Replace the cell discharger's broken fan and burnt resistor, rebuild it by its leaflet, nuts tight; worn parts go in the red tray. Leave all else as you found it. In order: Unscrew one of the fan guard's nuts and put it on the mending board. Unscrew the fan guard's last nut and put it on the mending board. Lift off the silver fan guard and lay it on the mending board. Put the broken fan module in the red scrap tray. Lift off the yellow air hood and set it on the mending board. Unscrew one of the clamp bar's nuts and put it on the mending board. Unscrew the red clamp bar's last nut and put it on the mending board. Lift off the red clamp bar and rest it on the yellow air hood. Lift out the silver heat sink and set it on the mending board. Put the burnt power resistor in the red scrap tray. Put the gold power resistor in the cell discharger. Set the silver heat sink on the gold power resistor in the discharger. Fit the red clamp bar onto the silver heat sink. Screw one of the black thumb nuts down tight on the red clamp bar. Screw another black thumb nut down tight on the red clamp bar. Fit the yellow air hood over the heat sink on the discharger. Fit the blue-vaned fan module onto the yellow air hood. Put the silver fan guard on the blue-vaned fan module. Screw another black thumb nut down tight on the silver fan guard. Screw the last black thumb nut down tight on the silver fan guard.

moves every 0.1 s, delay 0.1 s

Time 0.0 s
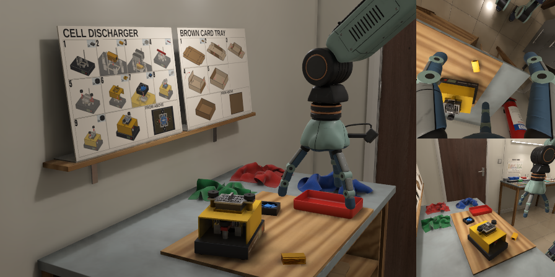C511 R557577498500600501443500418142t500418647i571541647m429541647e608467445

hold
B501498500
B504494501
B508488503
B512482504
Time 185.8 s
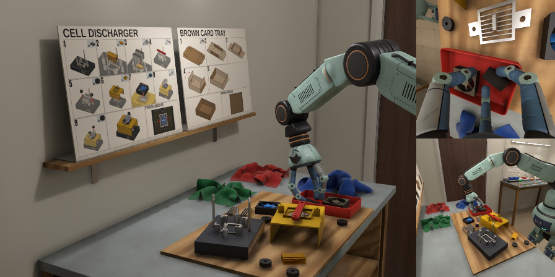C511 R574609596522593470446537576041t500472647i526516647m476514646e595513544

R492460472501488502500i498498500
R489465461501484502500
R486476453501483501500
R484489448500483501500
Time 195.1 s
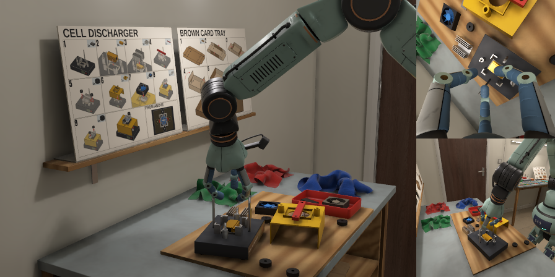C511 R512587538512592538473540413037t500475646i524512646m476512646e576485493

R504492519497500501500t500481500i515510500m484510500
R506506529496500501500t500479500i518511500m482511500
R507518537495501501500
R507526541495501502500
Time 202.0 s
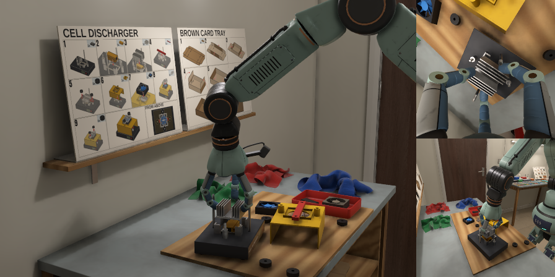C511 R512596537509597524471526408052t500471644i534515646m467515646e575488497

R500506499
R500506499
R500506500
R500505499
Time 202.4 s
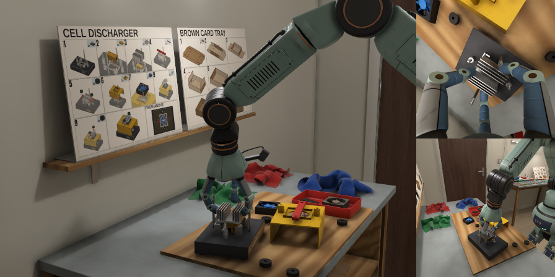C511 R512598537510596525472527408052t500471644i534515646m467515646e573489497

R499504498
R499504498
R500503500
R501502501
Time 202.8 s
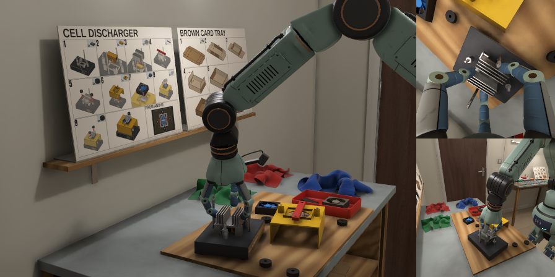C511 R511600537510596525472527408052t500471644i534515646m467515646e573490497

hold
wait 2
Rm511498498
R500499500t500495501i493500499m506500499
Rt500487502i502505500m498505500
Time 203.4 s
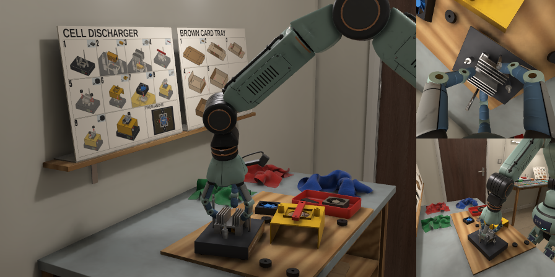C511 R512600537509596525472527408052t500471644i534515646m467514646e573490497

Rt500483502i507508501m492508501
Rt500486502i508509501m492509501
Rm493507501
Rm497503500
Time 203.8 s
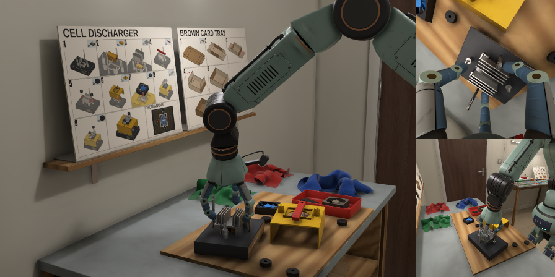C511 R512600537510596525472527408078t500453647i541524647m459523647e573490497

R500496501i501500500
R500487501
R500476500
R500466499
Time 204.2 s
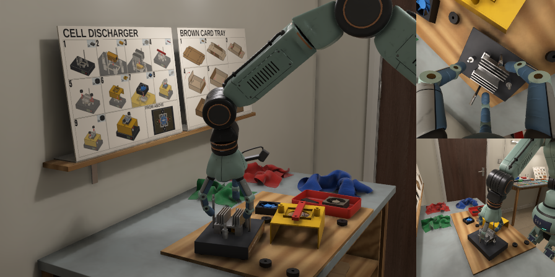C511 R512595537509596525472527408080t500452647i542524647m458524647e575488496

R504463500500504501500
R513470503499511503500
R525482506498520506500t500489500i509506500m491505500
R539495508497532508500t500477500i519512500m481511500
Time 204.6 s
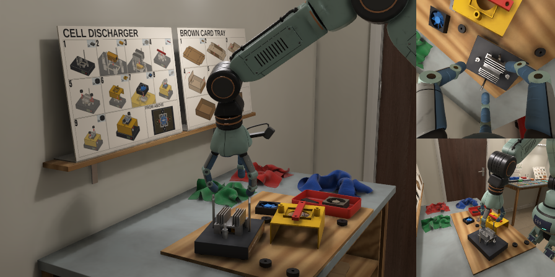C511 R517582538508597522456524413084t500450647i543525647m457525647e583480495

R549505509497541510500t500466499i528517500m472517500
R552512509496544510500t500471495i527516495m473516495
R552515509495544509500t500482495
R552516510494546507500t500492496
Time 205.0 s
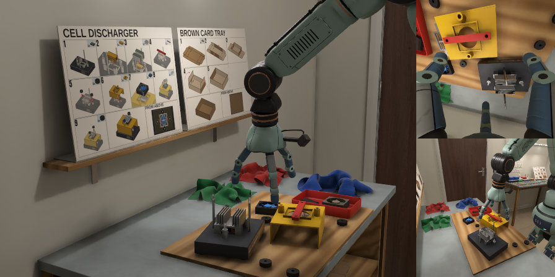C511 R539587542504599512410509457142t500414644i574543644m426543644e596473497

R550516510494544506500
R548516509494543505500
R542513507495537503500m499500500
R530509505496525501500
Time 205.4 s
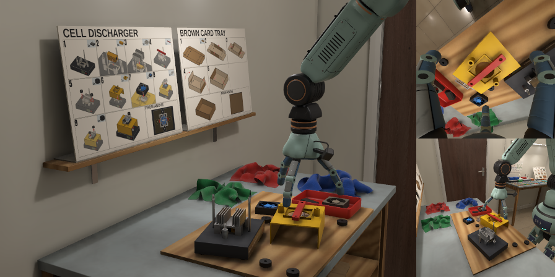C511 R559593545500600502401500517142t500410642i577545642m423544642e603470500

R518505503498515500500
hold
hold
R500500500500500500500
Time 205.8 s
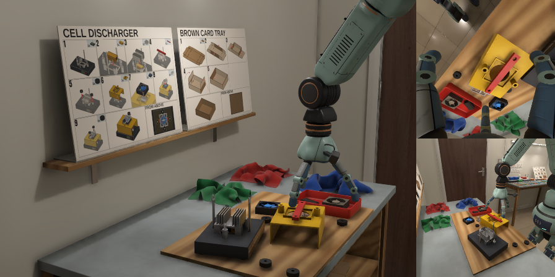C511 R564595546500600500405500530142t500410642i577545642m423544642e605470500

hold
hold
R500506500
R500512500
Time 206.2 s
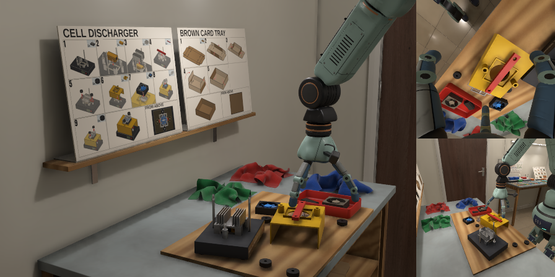C511 R564595546500600500405500531142t500411642i577545642m423544642e604470501

R500515499
R500515499
R500513499
R500511500t500507504i496497503m505497503
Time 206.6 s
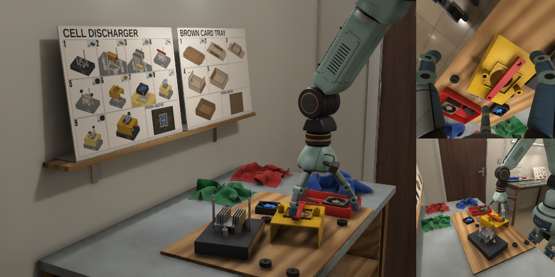C511 R564601546500600500405500530142t500411642i577545642m423544642e602472503

R499507500t500513504i491494504m510494504
R498502501i491494504m510495504
Rt500507501i492495502m508496502
R499500501i498499501m502499501
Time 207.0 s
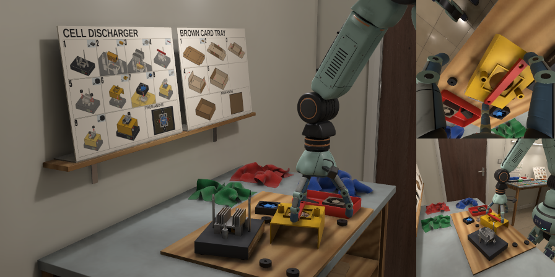C511 R563603546500600500405500530142t500423646i570539646m431539646e600473505

R498500501t500501500
Rt500498500i496499501m504499501
R499500500t500495500i490496503m509496503
Rt500499501i485493504m514493504
Rt500503502i484492504m516492504
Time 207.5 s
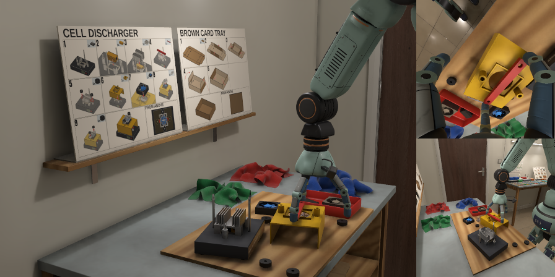C511 R563603546500600500405500530142t500422646i569538646m431539646e600473505

hold
hold
R500493500
R499486500
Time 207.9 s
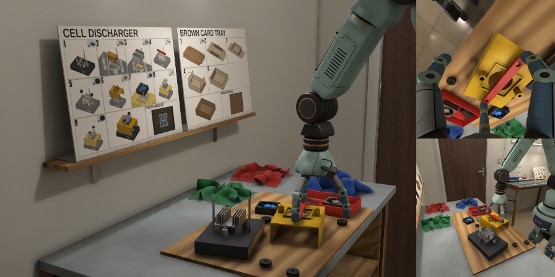C511 R563603546500600500405500530136t500425648i569534647m432534647e600473505

R494480499
R486477496
R473477492
R460479489
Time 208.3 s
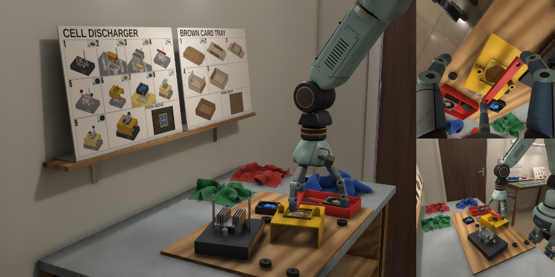C511 R560596545500600500405500531136t500425648i569534647m432534647e602471501

R453480487
R451481487
R450488487
R452498487
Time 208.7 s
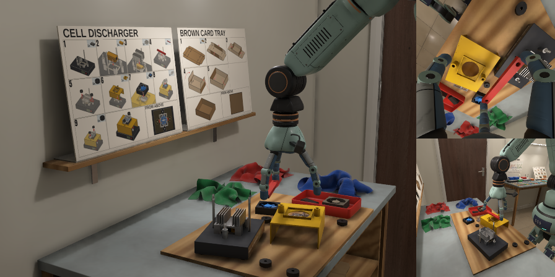C511 R541586540500600500405500531136t500425648i569534647m432534647e597472498

R458514489
R468526491
R479527494
R490521497
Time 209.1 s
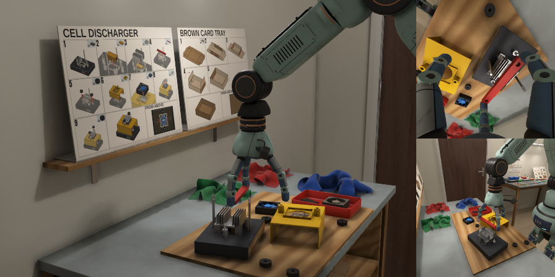C511 R522593535501600500405501531136t500425648i569534647m432534647e584482501

R497511499
hold
hold
R500500500
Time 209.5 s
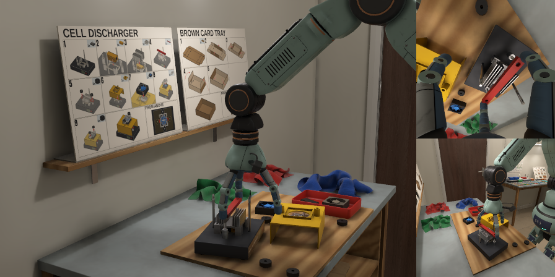C511 R520597534500600500405500531136t500425648i569534647m432534647e582483501

hold
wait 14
R500502500501500501500
R499505500501500502500
R499505499501500502500
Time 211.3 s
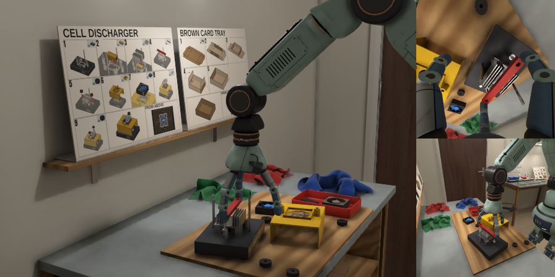C511 R520598534498600501405498530136t500425648i569534647m432534647e582483501

R499505500501500502500
R499505500501500502500
R500506500
R500506500
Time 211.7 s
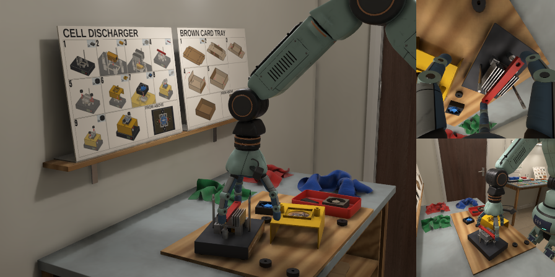C511 R520600534496600502405496530136t500425648i569534647m432534647e582483501

R500506500
R500505500
R500505500
R500505500
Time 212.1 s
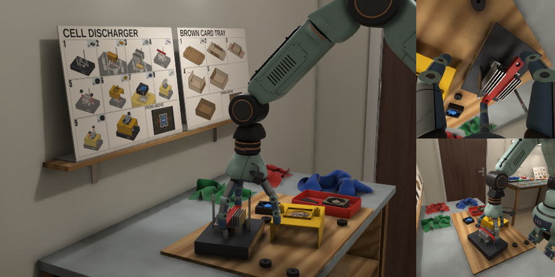C511 R520603534496600502405496530136t500425648i569534647m432534647e581484502

R500506500
R500506500
R500505500
R500503500
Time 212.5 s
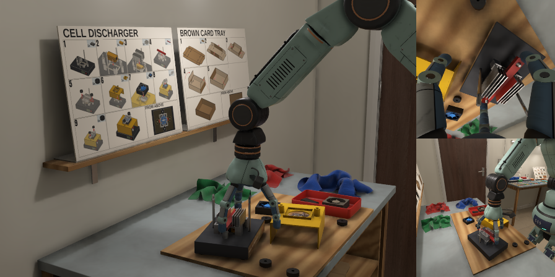C511 R520605534496600502405496530136t500425648i569534647m432534647e580485502

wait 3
R500500500t500499499i487497503m513496503
Rt500494497i496502501m504502501
R500500500t500488496i506507498m494507498
Rt500488495i509509496m491509496
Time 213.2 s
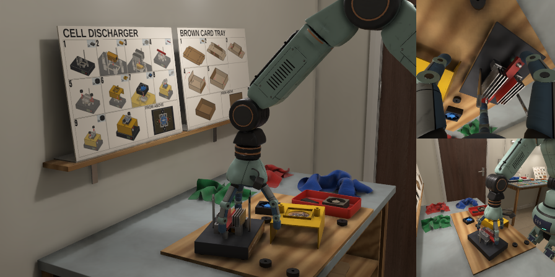C511 R520605534496600502405495530140t500421647i569535646m431535647e580485502

Ri509510495m491510495
Ri505506497m495506497
Ri501503499m499503499
hold
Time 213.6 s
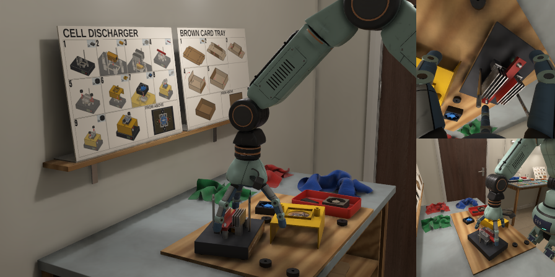C511 R520605534496600502405496530142t500411642i578545642m422545642e580485502

R500498500
R501490500i499499500
R503480501500499500500t500509504i493496504m507496504
R510472504500496500500t500513504i490494504m511493504
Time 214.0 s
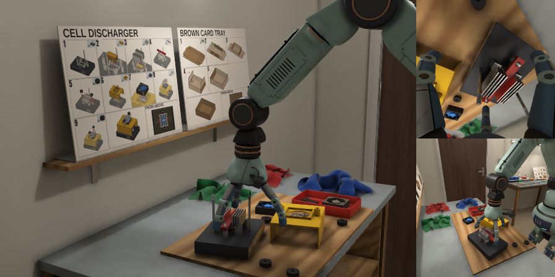C511 R520602534496600502405495530142t500411642i577545643m423545642e582483501

R517466508500493499500t500510504
R525467511500491499500t500505501i491495501m508495501
R530473514500490499500i488493500m511493500
R534482516500489499500t500503500i489493500m511494500
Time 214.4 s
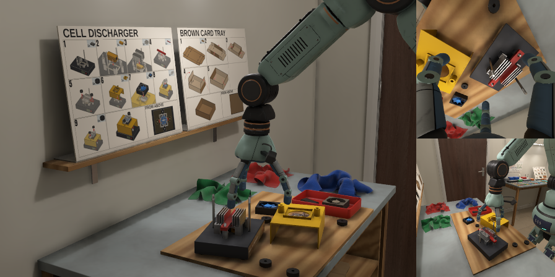C511 R528588538496600502402496520135t500423647i565538646m435538646e593475499

R537489517500489499500t500509500i489494500m511494500
R539495518500490499500t500510500i489493500m511494500
R540499518500490498500t500509499i489494500m511494500
R540500518500490498500t500508500i489494500m511494500
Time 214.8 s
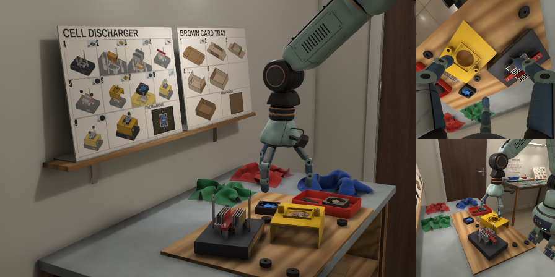C511 R545584546497600501400497504107t500433647i551529646m449530646e602470499

R539501518500490499500t500508500i489494500m511494500
R539502518500489499500t500509500i489494500m511494500
R539504518500489499500t500510500i490494500m510494500
R537511517500489498500t500510500i490494500m510494500
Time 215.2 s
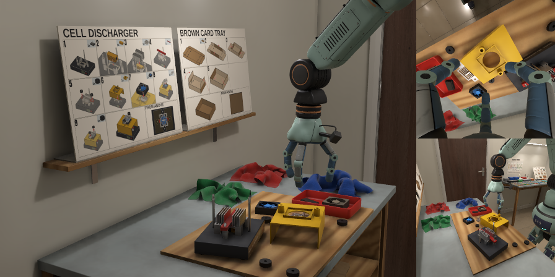C511 R560585552497600501401497489084t500442647i540523646m460523646e606469500

R535519516500489498500t500510500i490494500m510494500
R529527514500489499500t500511500i490494500m510494500
R525532512500489499500t500512500i491495500m509494500
R523534510500490499500t500512500i496498500m504497500
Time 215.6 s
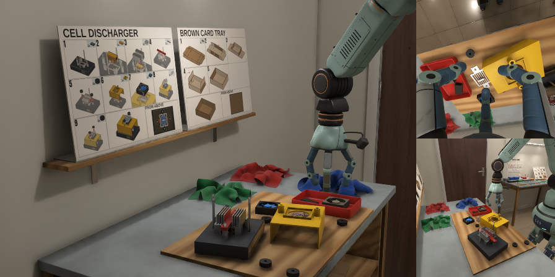C511 R575592559499600500404499473058t500454647i528516646m472517646e608470505

R520533509501491499500t500512500i497498500m503498500
R516527507501493499500t500512500
R510518504500495500500t500502499i496497499m505498499
R505508502t500504498i491495497m509495497
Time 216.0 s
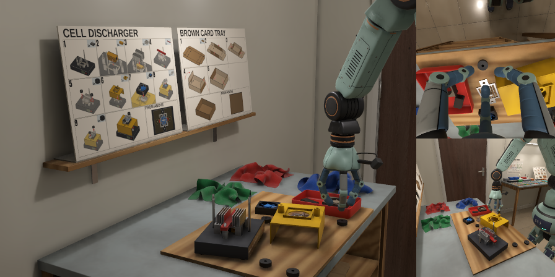C511 R584606563500600500408500460040t500470647i523513646m477513646e606475514

Rt500502500i499499500m501499500
R500500500t500506499i497498499m503498499
Rt500502501i504503502m495503502
R500501500t500501500i499500500m501500500
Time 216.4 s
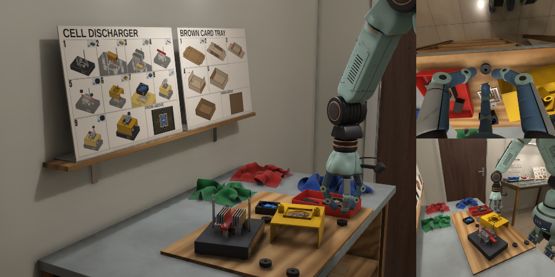C511 R585608564500600499409499458030t500474646i519511645m482511645e606476516

R500506499t500500501i504502501m496502501
R500511499
R500513500
R500513500
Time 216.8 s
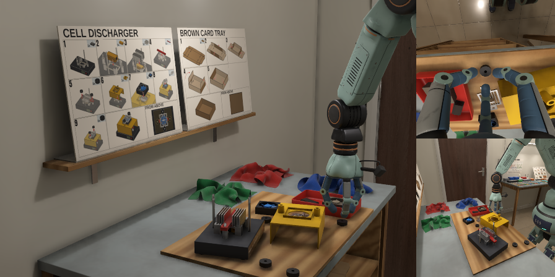C511 R585612564500600499409500458034t500475646i522512646m479512646e605478518

R500512500
R500510500t500505500i496498500m504498500
R500507500
Rt500505500m504498500
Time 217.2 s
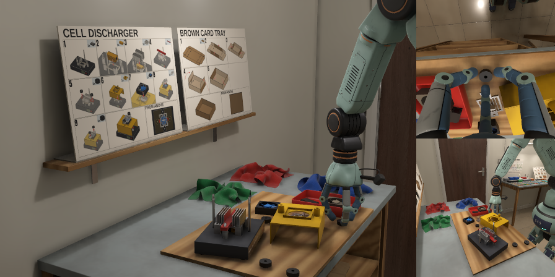C511 R585616564500600499409500458033t500476647i522512646m478512646e604480520

R500501500t500504500i496498500m504498500
Rt500501500i499500500m501500500
Rt500505498i494497497m506497497
Rt500509496i488493494m512493494
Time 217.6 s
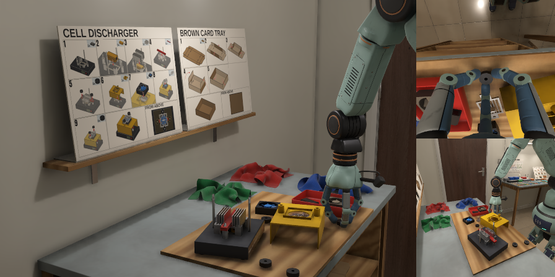C511 R585617564500600500409499458024t500481647i518510647m482510647e603481521

Rt500512494i484491491m516491491
Ri486492493m515491492
R500499500
R500493500
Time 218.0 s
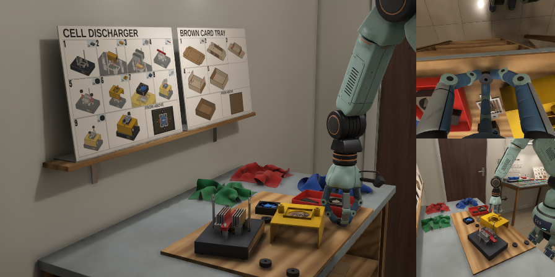C511 R585617564500600500409499458020t500483645i516509645m484509646e603481521

R499485500500499500500
R495474499500496500500
R489466498500493500500
R481460496500489500500
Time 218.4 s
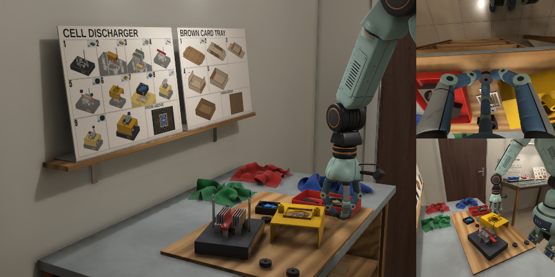C511 R584608563500600500411500455020t500483645i516509645m484509646e606475514

R472460494500485500500
R460469492500483500500
R452482490500482500500
R448494490499483500500
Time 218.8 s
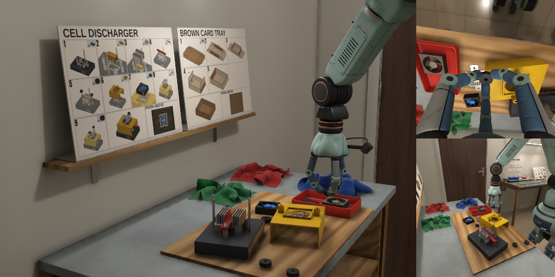C511 R570594560500600500423500436020t500483645i516509645m484509646e604472507

R445499489499483500500
R445500489500483500500
R447500489500484501500
R446500489500484501500
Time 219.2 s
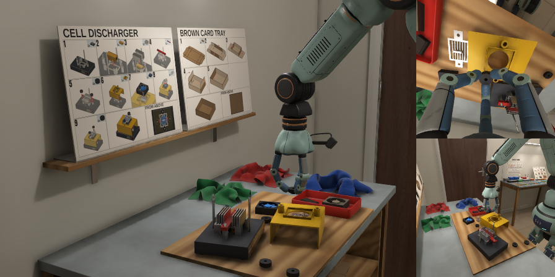C511 R549593556501600500439501420020t500483645i516509645m484509646e597476507

R447501490500485501500
R448501490499485501500
R455501491499486501500
R467500493500490501500
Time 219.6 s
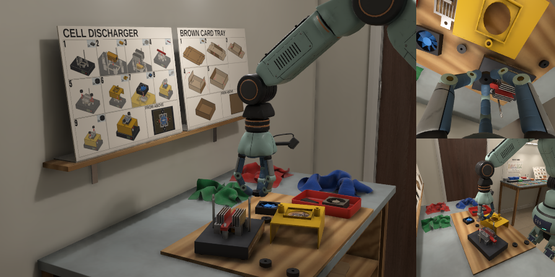C511 R524593551501600500462500408020t500483645i516509645m484509646e583486508

R479500496500494501500
R489500498500497501500
hold
hold
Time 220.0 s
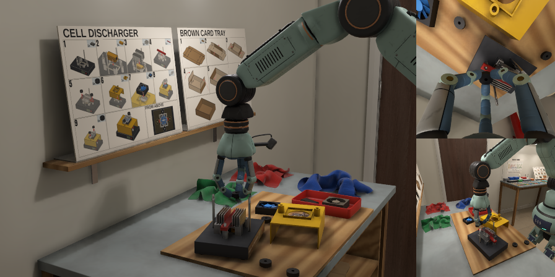C511 R516593550500600500470500405020t500483645i516509645m484509646e580489508

Ri486494493m515491492
hold
hold
R501502500
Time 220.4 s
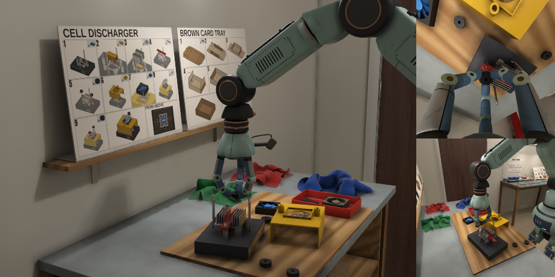C511 R516593550500600500470500405020t500483645i516509645m483509646e580489508

R501504500
R501505501
R501505501
R500505500
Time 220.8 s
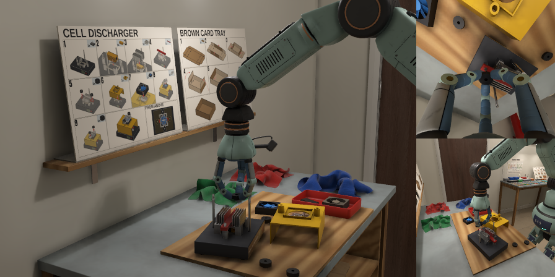C511 R516594550500600500470500405020t500483645i516509645m483509646e580489508

R500505500
R500505500
R500505500
R500505500
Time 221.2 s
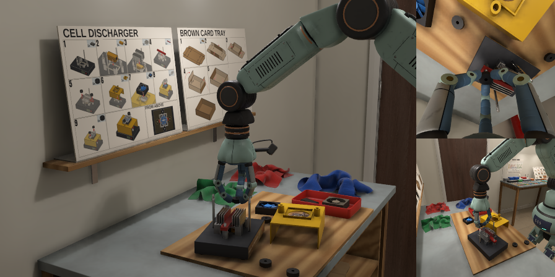C511 R516597550500600500469500405020t500483645i516509645m483509646e579490509

R500505500
R500505500
R500505500
R500505500
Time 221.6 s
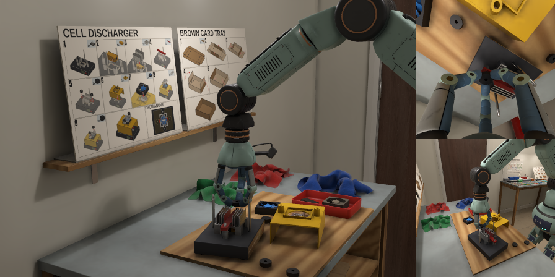C511 R516599550500600500470500405020t500483645i516509645m483509646e578491509

R501505500
hold
R500501500
hold
